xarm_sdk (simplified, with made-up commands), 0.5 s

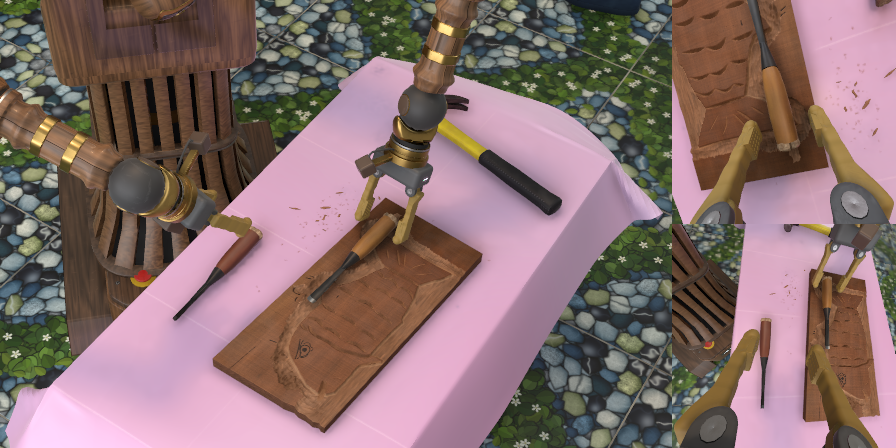R 455 61 169, -36 54 -76, 83 55 0, 60. L 412 316 47, 25 -30 -92, -77 -64 0, 60. Camera 1546 -22 1386, -64 15 -75, 20 98 2
right.set_servo_cartesian([454.9, 61.4, 169.2, -179.9, -40.9, 123.5])
right.set_gripper_position(510)
left.set_servo_cartesian([412.1, 316.2, 47.0, 179.8, -23.3, -50.2])
left.set_gripper_position(510)

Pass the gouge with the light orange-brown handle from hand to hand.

right.set_servo_cartesian([454.9, 61.3, 169.1, -179.8, -40.9, 123.4])
left.set_servo_cartesian([411.8, 316.4, 41.6, 179.9, -23.3, -50.2])
left.set_gripper_position(170)
